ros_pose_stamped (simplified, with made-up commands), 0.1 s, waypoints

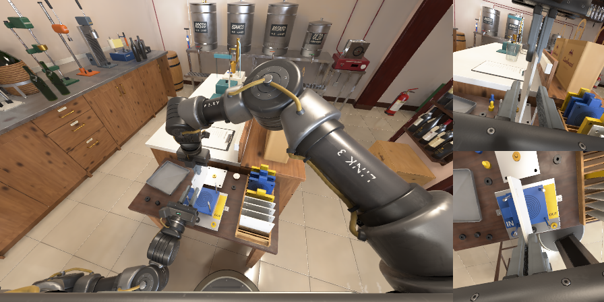R 502 119 1116, 0 0 -100, -26 -96 0, 3. L 439 136 1075, 96 -26 0, -26 -96 0, 26. Base. Head 0 46. Camera 131 1 1616, 70 0 -72, 0 -100 0
right_pose: {position: {x: 0.5019, y: 0.1191, z: 1.1161}, orientation: {x: 0.991, y: -0.133, z: 0.002, w: 0.001}}
right_gripper: {position: 0.0027}
left_pose: {position: {x: 0.4390, y: 0.1363, z: 1.0748}, orientation: {x: 0.701, y: -0.093, z: 0.701, w: 0.095}}
left_gripper: {position: 0.0257}
base: {forward: 0.0000, left: 0.0000, turn_left: 0.000}
head: {pan: 0.001, tilt: 0.800}

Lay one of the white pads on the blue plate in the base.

right_pose: {position: {x: 0.4919, y: 0.1231, z: 1.1181}, orientation: {x: 0.991, y: -0.133, z: 0.003, w: 0.001}}
right_gripper: {position: 0.0002}
left_pose: {position: {x: 0.4380, y: 0.1355, z: 1.0749}, orientation: {x: 0.700, y: -0.091, z: 0.702, w: 0.095}}
base: {forward: 0.0006, left: 0.0000, turn_left: 0.000}
head: {pan: -0.014, tilt: 0.800}
